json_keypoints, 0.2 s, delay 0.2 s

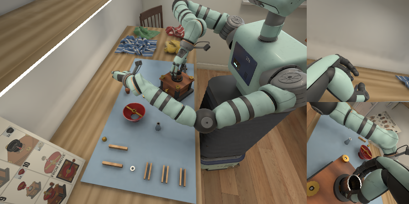R 424 -15 139, 0 -4 -100, 77 64 -2, 32, tips 12 16 104, 20 61 105, 5 60 105. L 695 -58 131, -9 -90 -43, -99 10 0, 10, tips 14 -23 90, 15 -55 92, 5 -36 63. Camera 598 555 594, -6 -65 -76, -100 9 0
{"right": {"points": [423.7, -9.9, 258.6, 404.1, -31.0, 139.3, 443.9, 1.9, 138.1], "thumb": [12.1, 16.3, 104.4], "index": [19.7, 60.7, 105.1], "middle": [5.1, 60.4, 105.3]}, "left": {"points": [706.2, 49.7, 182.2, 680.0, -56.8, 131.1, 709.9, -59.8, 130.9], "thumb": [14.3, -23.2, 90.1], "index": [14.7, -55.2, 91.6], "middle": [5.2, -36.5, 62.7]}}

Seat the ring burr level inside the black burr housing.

{"right": {"points": [423.3, -9.9, 249.1, 409.5, -26.3, 129.7, 437.8, -2.9, 128.8], "thumb": [13.0, 33.1, 100.6], "index": [18.7, 52.9, 103.4], "middle": [5.4, 52.1, 102.9]}, "left": {"points": [706.3, 49.7, 182.3, 680.4, -56.7, 131.1, 709.8, -59.7, 130.9], "thumb": [14.3, -23.7, 90.3], "index": [14.7, -55.3, 91.7], "middle": [5.2, -36.6, 62.8]}}
